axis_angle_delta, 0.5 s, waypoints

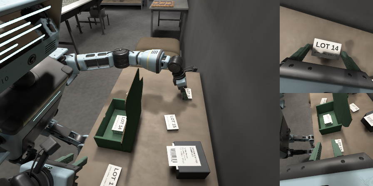R 434 -192 212, 1 69 -72, 100 -1 1, 33. L 784 368 25, 42 1 -91, 3 -100 0, 103. Base. Camera 657 -321 625, -17 71 -68, 98 20 -3

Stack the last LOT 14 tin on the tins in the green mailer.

right position: 0.0 -0.1 0.0
left position: 0.4 0.1 -1.0; rotation: 0.41 -0.09 0.91 0.7
base: 0.0 0.0 0.0
